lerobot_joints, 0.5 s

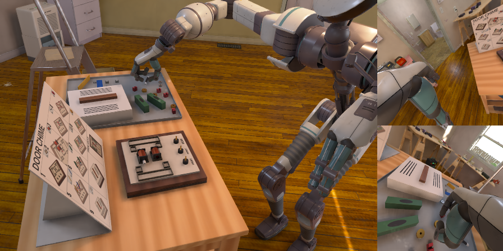R joints 122 111 -93 127 56 -65 62, 491 -638 67, 0 0 -100, 79 -61 0, 7, tips 24 39 134, 26 77 136, 9 55 93. L joints 128 70 -65 129 76 -94 61, 617 291 294, 0 0 -100, -100 -9 0, 119, tips 22 14 152, 30 -130 154, 6 -130 154. Torso joints 316. Base. Camera 1180 470 732, -54 -62 -57, -78 63 5
{"right_j1.pos": 121.7, "right_j2.pos": 111.0, "right_j3.pos": -92.7, "right_j4.pos": 126.9, "right_j5.pos": 55.6, "right_j6.pos": -65.1, "right_j7.pos": 61.8, "right_grip.pos": 6, "right_thumb_x.pos": 24.5, "right_thumb_y.pos": 38.8, "right_thumb_z.pos": 133.6, "right_index_x.pos": 26.5, "right_index_y.pos": 77.2, "right_index_z.pos": 135.8, "right_middle_x.pos": 8.6, "right_middle_y.pos": 54.6, "right_middle_z.pos": 92.6, "left_j1.pos": 128.0, "left_j2.pos": 70.4, "left_j3.pos": -65.2, "left_j4.pos": 129.3, "left_j5.pos": 75.6, "left_j6.pos": -93.8, "left_j7.pos": 60.5, "left_grip.pos": 100, "left_thumb_x.pos": 21.5, "left_thumb_y.pos": 13.6, "left_thumb_z.pos": 151.9, "left_index_x.pos": 29.9, "left_index_y.pos": -129.6, "left_index_z.pos": 153.6, "left_middle_x.pos": 5.8, "left_middle_y.pos": -130.2, "left_middle_z.pos": 154.5, "t1.pos": 316.5, "forward.pos": 0.0, "left.pos": 0.0, "turn_left.pos": 0.0}

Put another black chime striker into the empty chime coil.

{"right_j1.pos": 121.2, "right_j2.pos": 119.7, "right_j3.pos": -94.4, "right_j4.pos": 120.8, "right_j5.pos": 58.8, "right_j6.pos": -57.9, "right_j7.pos": 53.2, "right_grip.pos": 5, "right_thumb_x.pos": 24.6, "right_thumb_y.pos": 38.7, "right_thumb_z.pos": 133.6, "right_index_x.pos": 26.5, "right_index_y.pos": 77.3, "right_index_z.pos": 135.8, "right_middle_x.pos": 8.6, "right_middle_y.pos": 54.6, "right_middle_z.pos": 92.7, "left_j1.pos": 127.9, "left_j2.pos": 70.3, "left_j3.pos": -65.3, "left_j4.pos": 129.3, "left_j5.pos": 75.5, "left_j6.pos": -93.7, "left_j7.pos": 60.6, "left_grip.pos": 100, "left_thumb_x.pos": 21.5, "left_thumb_y.pos": 13.6, "left_thumb_z.pos": 151.9, "left_index_x.pos": 29.9, "left_index_y.pos": -129.6, "left_index_z.pos": 153.6, "left_middle_x.pos": 5.8, "left_middle_y.pos": -130.2, "left_middle_z.pos": 154.5, "t1.pos": 317.8, "forward.pos": 0.0, "left.pos": 0.0, "turn_left.pos": 0.0}
